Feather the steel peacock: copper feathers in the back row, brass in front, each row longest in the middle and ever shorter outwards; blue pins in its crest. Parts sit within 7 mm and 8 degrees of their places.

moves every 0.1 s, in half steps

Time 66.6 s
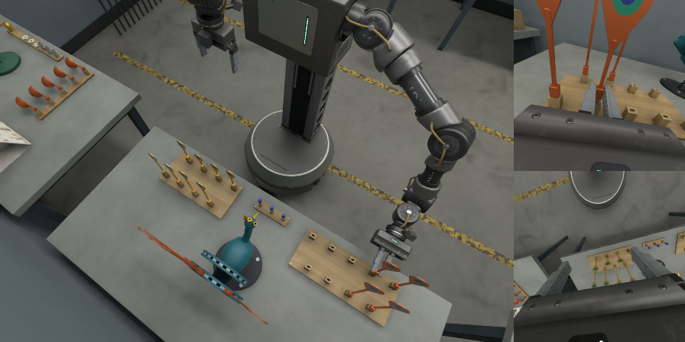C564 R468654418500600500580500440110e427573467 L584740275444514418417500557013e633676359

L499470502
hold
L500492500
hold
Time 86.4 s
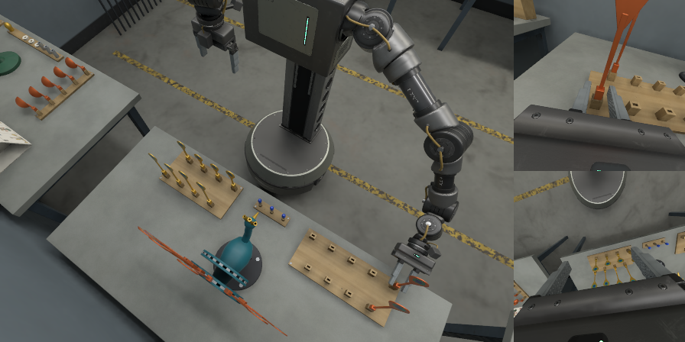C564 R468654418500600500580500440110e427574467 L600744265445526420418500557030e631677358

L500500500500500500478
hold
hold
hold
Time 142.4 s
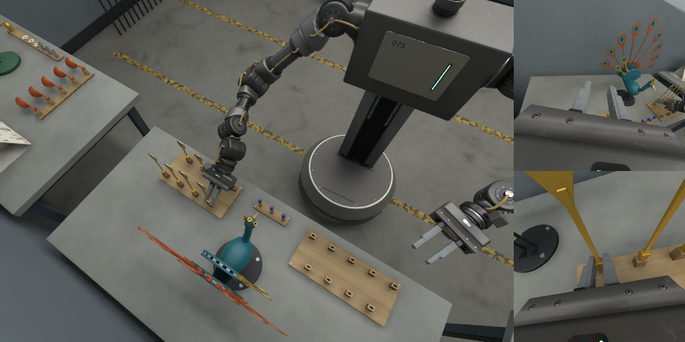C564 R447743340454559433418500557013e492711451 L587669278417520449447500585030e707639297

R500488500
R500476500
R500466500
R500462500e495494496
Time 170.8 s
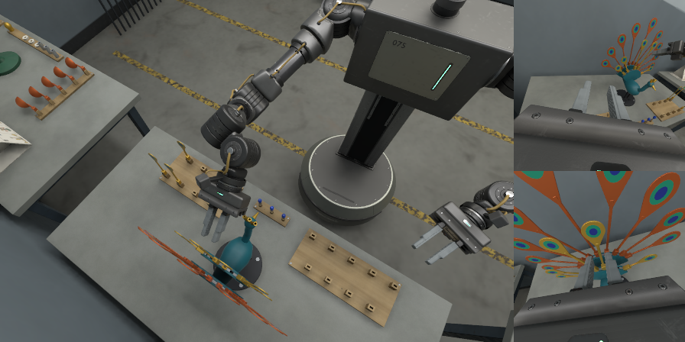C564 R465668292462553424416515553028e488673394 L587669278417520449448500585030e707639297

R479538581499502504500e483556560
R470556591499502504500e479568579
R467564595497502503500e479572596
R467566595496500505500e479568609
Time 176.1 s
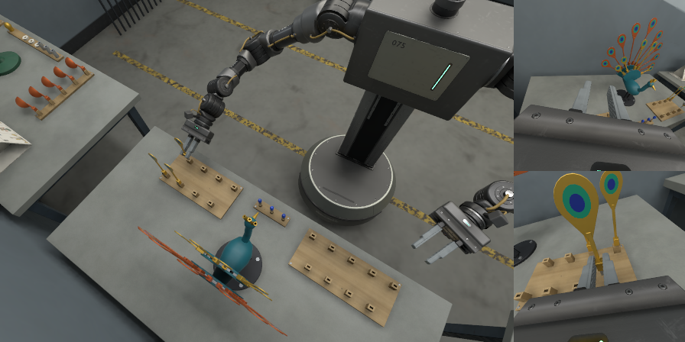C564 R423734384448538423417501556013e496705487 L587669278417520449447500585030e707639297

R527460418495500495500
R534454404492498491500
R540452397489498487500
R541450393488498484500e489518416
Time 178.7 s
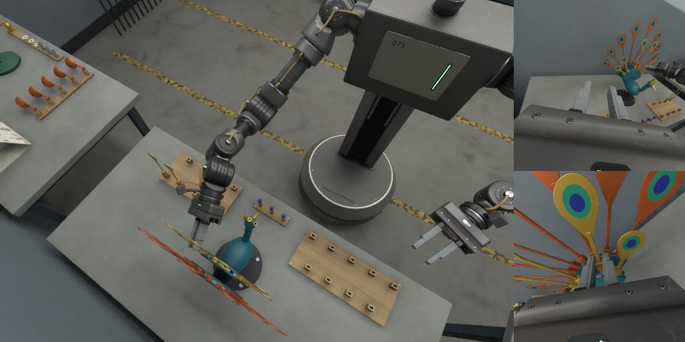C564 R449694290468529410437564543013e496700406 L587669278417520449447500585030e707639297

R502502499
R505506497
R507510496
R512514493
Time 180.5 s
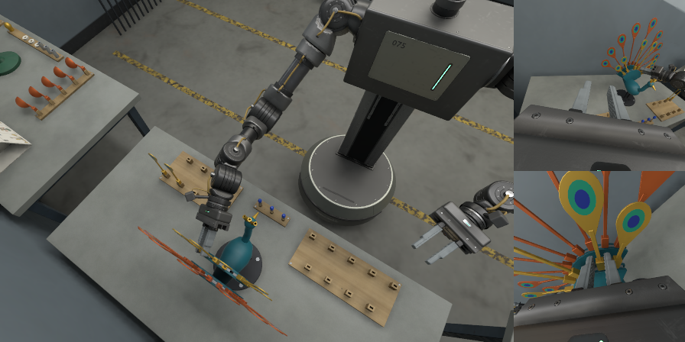C564 R453700287467529410437564544018e500703405 L587669278417520449447500585030e707639297

R508490529
R512486545
R509492563501498502512
R497504582507498506500
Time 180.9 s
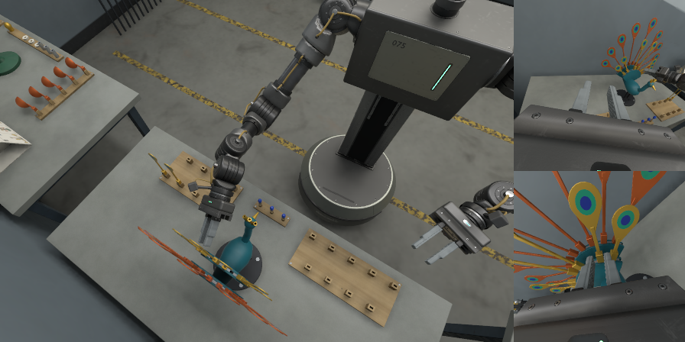C564 R455698295467529410437564544018e500707412 L587669278417520449448500585030e707639297

R483518595510498509500
R470530604516498511500e478516585
R465540607519498514500
R461544607520496516500
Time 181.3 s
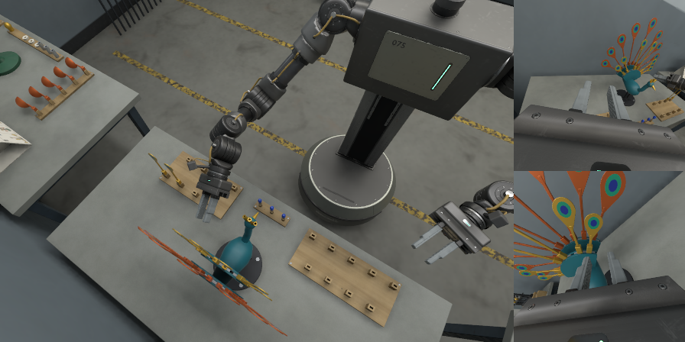C564 R451703314466535413432555548030e495710428 L587669278417520449448500585030e707639297

R460548605522496519500
R459548601522496519500
R459550599524498519500e482492586
R457548598524498519500e485490583
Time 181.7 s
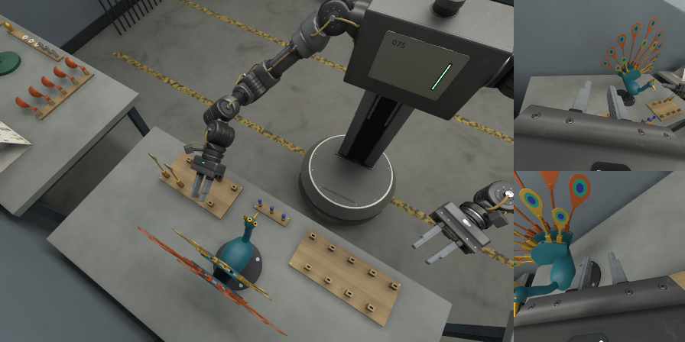C564 R445711332463542417425541553030e490709446 L587669278417520449448500585030e707639297

R458552596524496519500e487488582
R454552595523496521500e490484580
R453556591523496521500
R448558587521498521500
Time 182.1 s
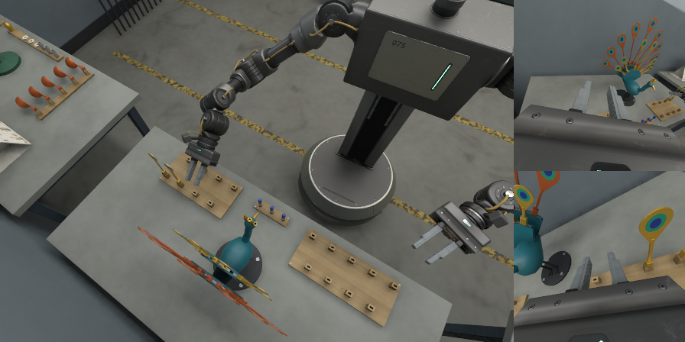C564 R435723353458550424419519556030e489706462 L587669278417520449448500585030e707639297

R444562580520498518500
R443562567518498516500
R446558545515498513500
R453550520510500509500
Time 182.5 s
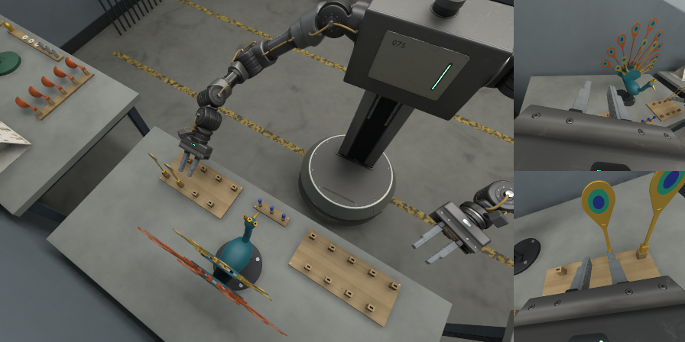C564 R424734366454554430417503556030e488703470 L587669278417520449448500585030e707639297

R460542493
R470534473e501514452
R476528468
R484520475
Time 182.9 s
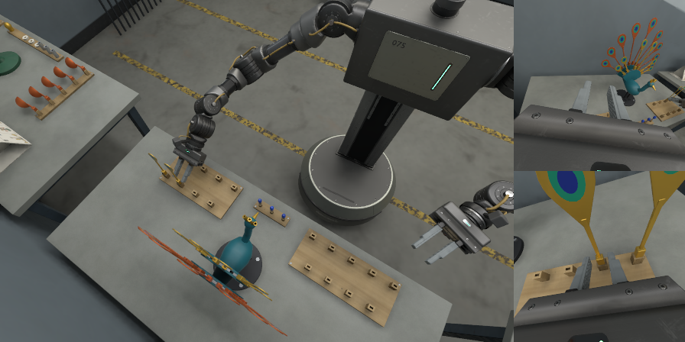C564 R418742362453554431417500556030e487705462 L587669278417521449447500585030e707639297

R490512485
hold
hold
hold
R500500500500500500478
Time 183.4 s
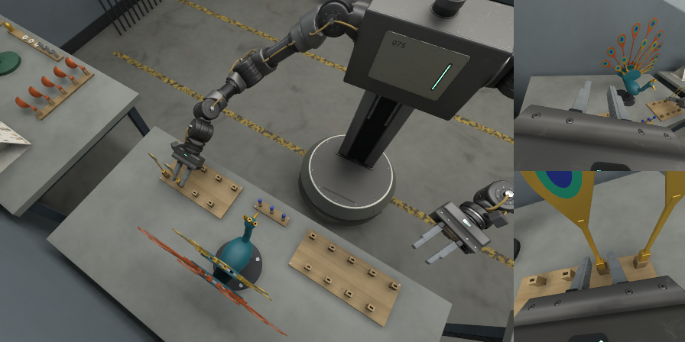C564 R416743361453554431418500557030e487705460 L587669278417520449447500585030e707639297

hold
hold
hold
hold
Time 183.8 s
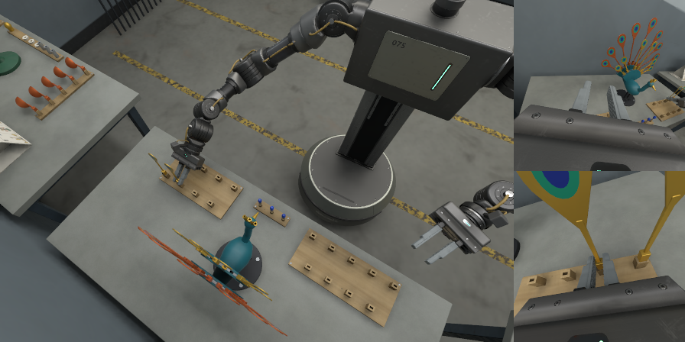C564 R416743361453554431418500557014e487705460 L587669278417520449447500585030e707639297

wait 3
R500498500
R500490500
R500482500
R500470500
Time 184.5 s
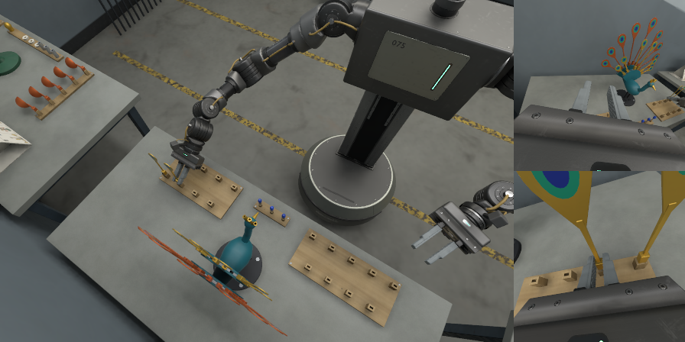C564 R416742361453554431418500557013e487705460 L586669278417521449447500585030e707639297

R500464500
R500464500
R500472500
R500482500
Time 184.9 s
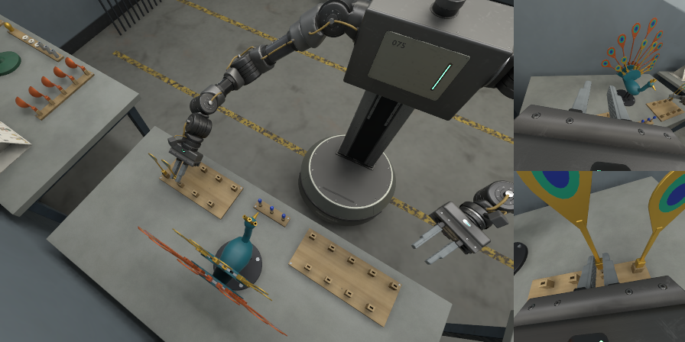C564 R416735360453554431418500557013e485703461 L587669278417520449447500585030e707639297

hold
hold
hold
R506494493
R511488484
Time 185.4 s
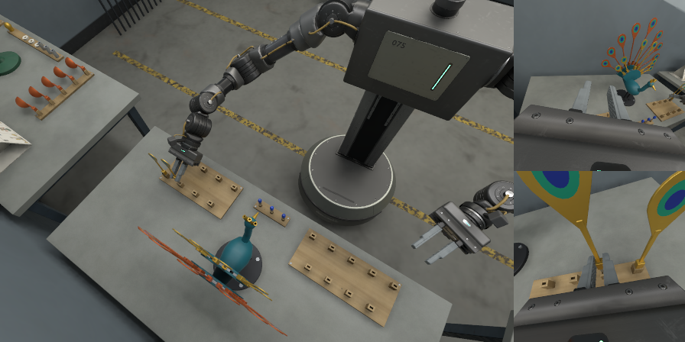C564 R416735360453554431418500557013e485702461 L587669278417521449447500585030e707639297

R521474469
R532462455
R544450442e499504458
R555442432e502506449
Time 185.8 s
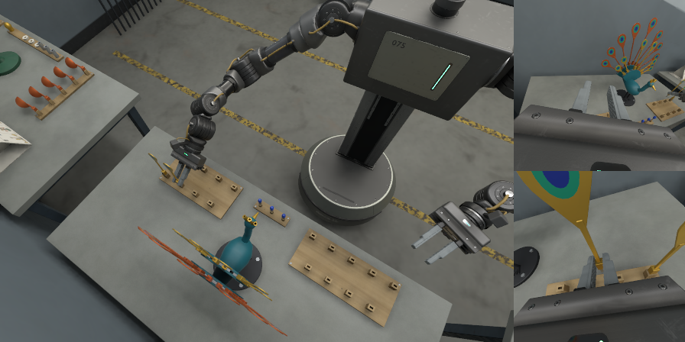C564 R422728352453554431418500557013e485703456 L586669278417521449447500585030e707639297

R563434426e502504440
R566432427501500498500e500500435
R568432428e501498432
R570434429e504496426
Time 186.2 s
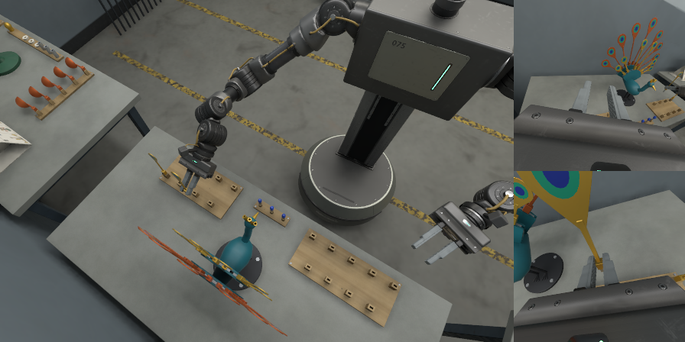C564 R434716338453555431418501557013e485703444 L587669278417520449447500585030e707639297

R573438427e510494422
R573440425e513492416
R574444423e517490411
R572446423501498502500e519488410
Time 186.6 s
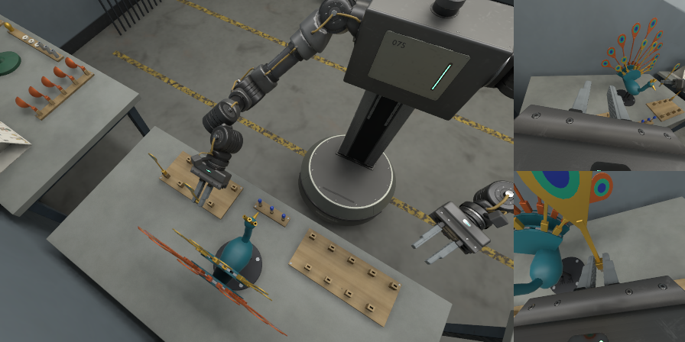C564 R448704324453555431418501557013e487702428 L587669278417521449447500585030e707639297

R572452423506498510500
R572456423508500515500
R572462421512500518500
R570466422513500520500
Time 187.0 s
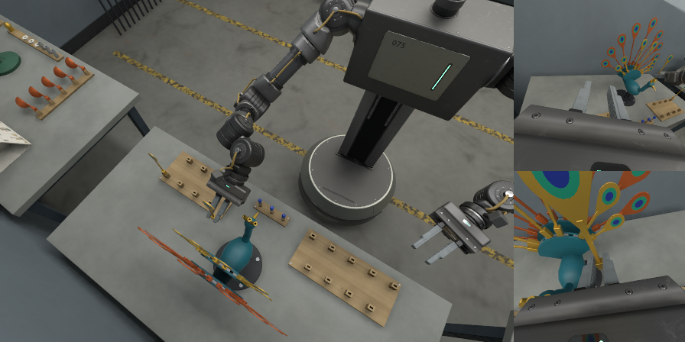C564 R462696308449555434418491556013e490697411 L587669278417521449447500585030e707639297

R567470419514500523500
R564474421514500523500
R561476416514500523500
R558478413514498523500
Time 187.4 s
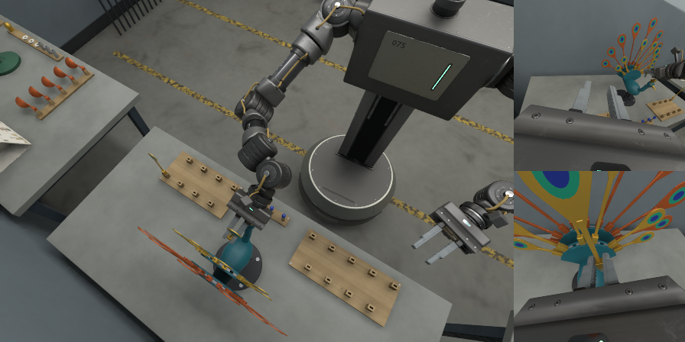C564 R474691292440553439421473555013e493685395 L587669278417520449447500585030e707639297

R546484411511498520500
R530490415510498515500
R509496426506500510500
R492500441503500505500
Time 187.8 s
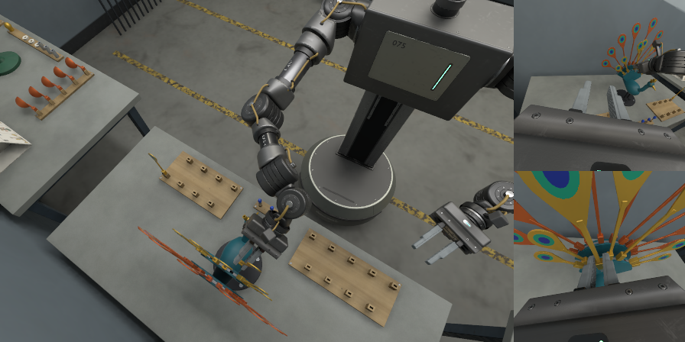C564 R481689276435550443424460552013e500671380 L587669278417520449447500585030e707639297

R482504462
R483504479
R492504491
hold
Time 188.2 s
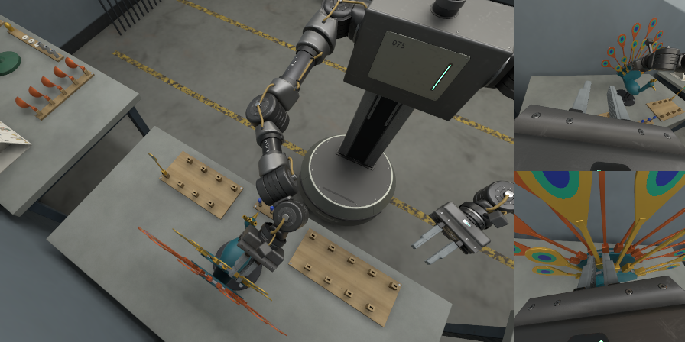C564 R478689270434549443425460552013e503666377 L586669278417521449447500585030e707639297

R500500500500500500500
hold
hold
R499502502
R499504502
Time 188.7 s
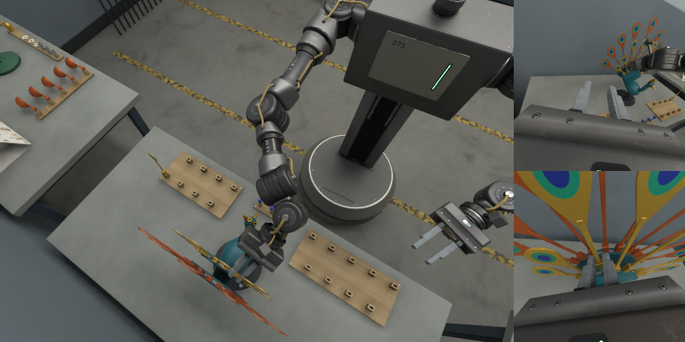C564 R478690270434549443425460552013e503666377 L587669278417520449447500585030e707639297

R499510504502500501500
R497514503
R495518505
R492520506
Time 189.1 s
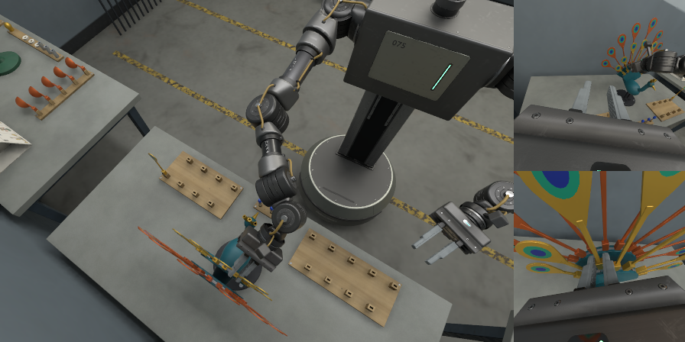C564 R477693271434550444425459551013e503667377 L587669278417520449447500585030e707639297

R491522508
R492520506
R495516505
R495510503
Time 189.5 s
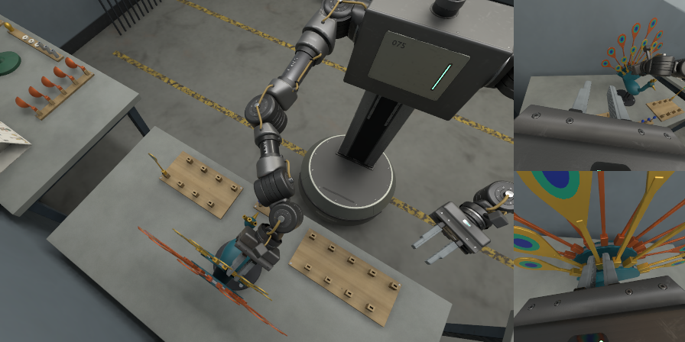C564 R475696272434550444425459552013e502669378 L587669278417521449447500585030e707639297

R497506503
R499502502
hold
R499502502501500498500
hold
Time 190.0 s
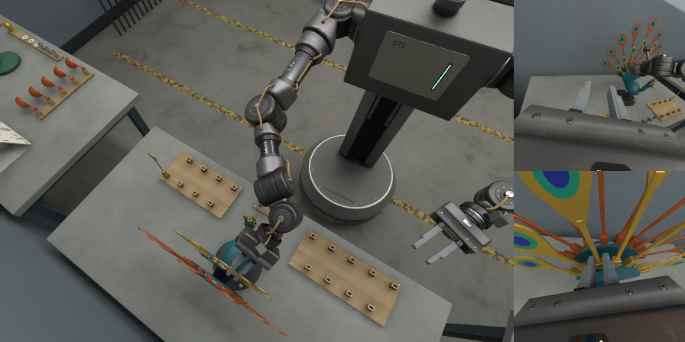C564 R475697272434550443425459552013e501669379 L587669278417520449447500585030e707639297

hold
hold
R500502500500500500510
R500502500500500500505
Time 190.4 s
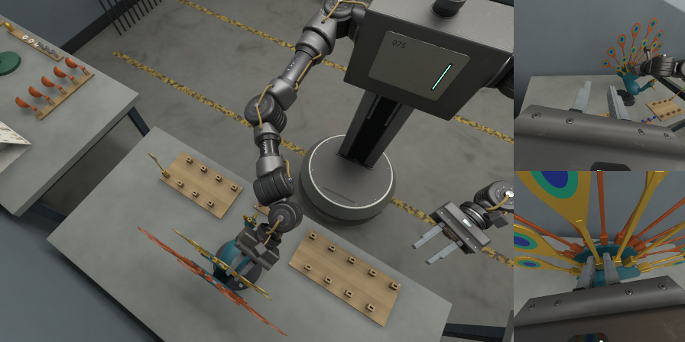C564 R475697272435550443424460552016e501669379 L587669278417520449447500585030e707639297

hold
R500502500
R503498503
R510492509
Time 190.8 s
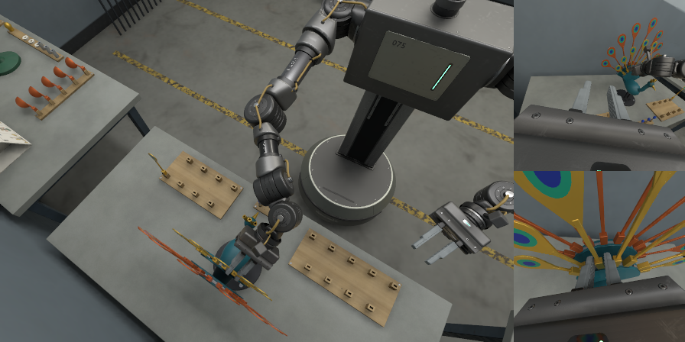C564 R475697272435550443424460552018e501669379 L587669278417521449447500585030e707639297

R520484518e495514509
R526478526e492520514
R520476539501500498512
R506478554499500498500
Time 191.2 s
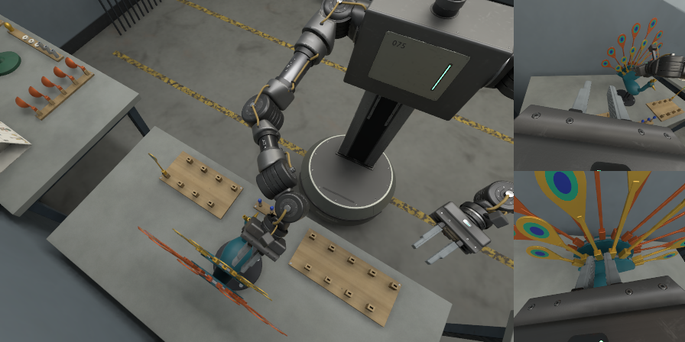C564 R480693278435550443424460551018e499673382 L587669278417520449447500585030e707639297

R484482572496502493500
R464490590494502490500
R446500601493502488500
R439508603491502487500
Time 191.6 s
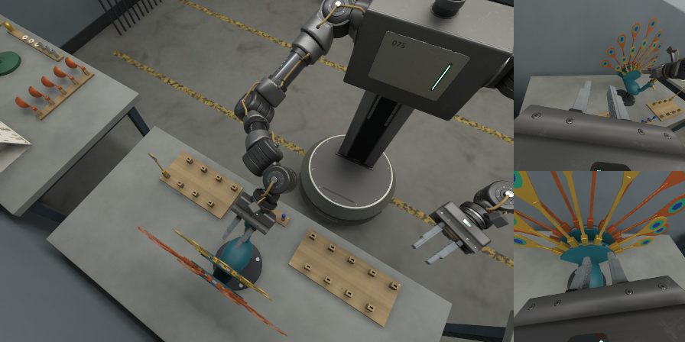C564 R473691295438552441422467553030e493683394 L587669278417520449448500585030e707639297

R436516602490502485500
R434524600490500483500e496576586
R433530597490500483500e501572585
R433536595490502485500e501560585
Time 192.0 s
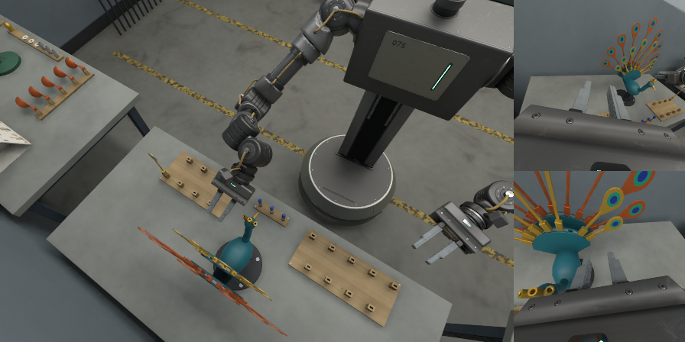C564 R460696314444554438419480555030e491697411 L587669278417520449448500585030e707639297

R435540596489502487500
R436544594491502487500
R434546592491500487500e488524594
R434548592493500488500e489518599
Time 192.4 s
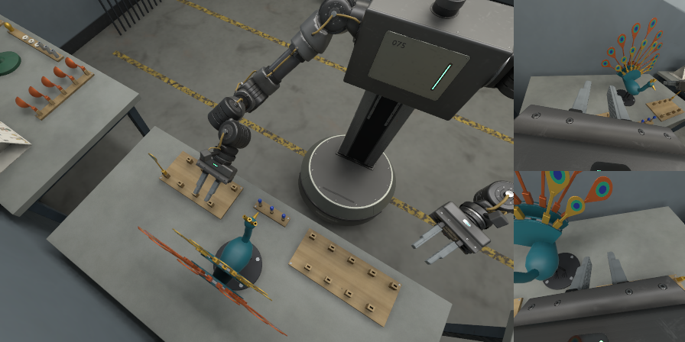C564 R448704333448555434418491557030e489705429 L587669278417520449448500585030e707639297

R435552590494500490500e489514603
R435552588494500492500e492508602
R434554587495500495500e497506597
R430554586
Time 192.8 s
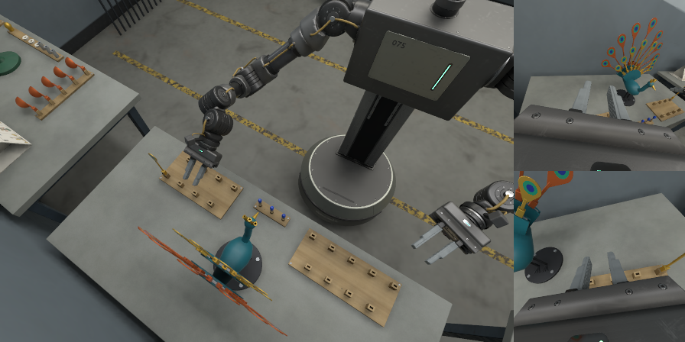C564 R435715350451555432418497557030e488707449 L587669278417520449448500585030e707639297

R430556584499500498500
R428556584
R427556581496500499500e506496560
R426558579e505496547
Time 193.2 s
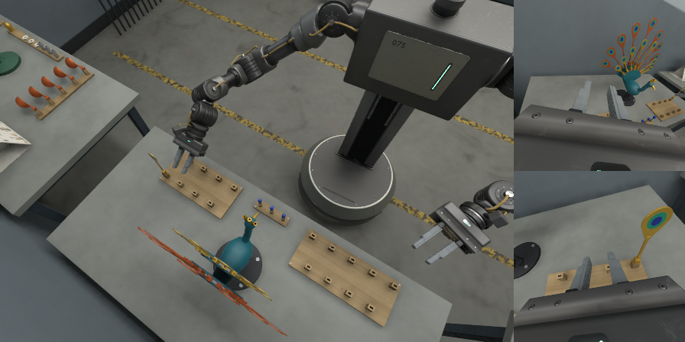C564 R421726366452555431417499556030e488705464 L587669278417520449448500585030e707639297

R428558571498500499500e501494532
R429556559
R437550540
R447544518498500499500
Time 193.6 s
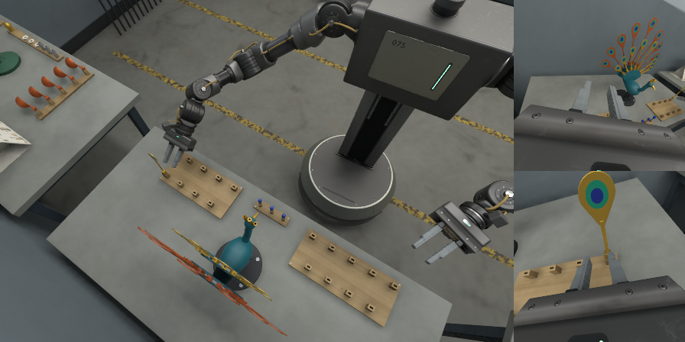C564 R408736376453554431417499556030e487704467 L587669278417520449447500585030e707639297

R457536496
R469532477
R478526469
R485518473
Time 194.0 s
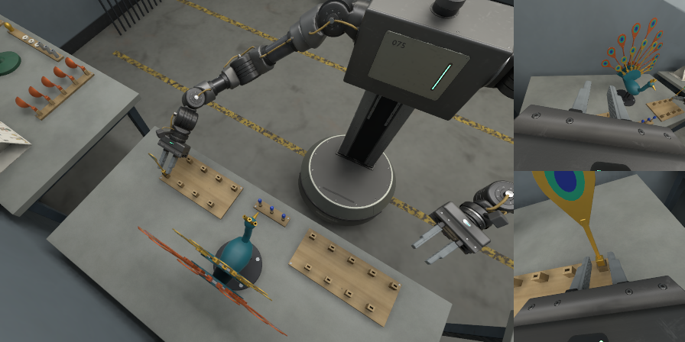C564 R402742373453554430417500556030e485702460 L587669278417521449447500585030e707639297

R490510485
R495504495
hold
hold
R500500500500500500478
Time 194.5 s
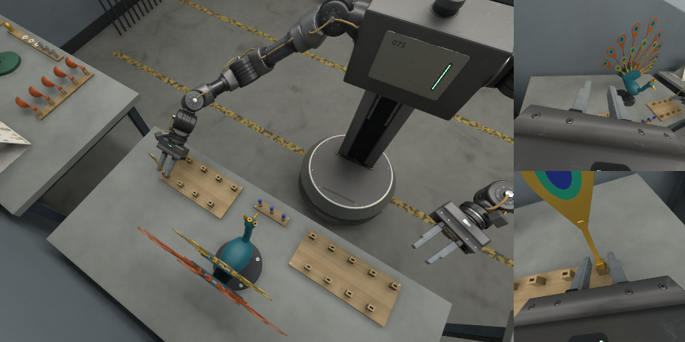C564 R401743371453554430417500556030e484702457 L587669278417520449447500585030e707639297

hold
hold
hold
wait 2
R502498501
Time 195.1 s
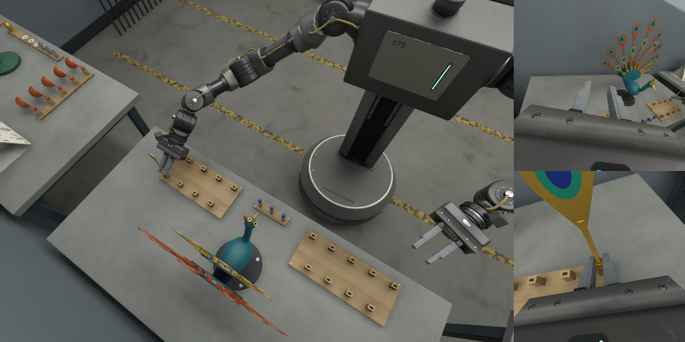C564 R401743371453554430417500556013e484702457 L587669278417520449447500585030e707639297

R502492501
R500482500
R500470500
R500464500
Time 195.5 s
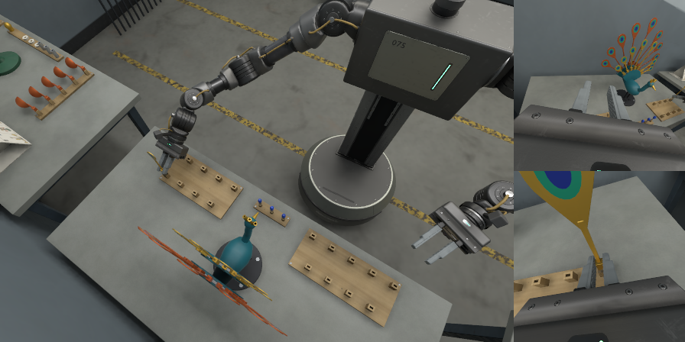C564 R401740371453554431417500556013e483701457 L587669278417520449447500585030e707639297

R500464500
R500472500e498496501
R500484500
hold
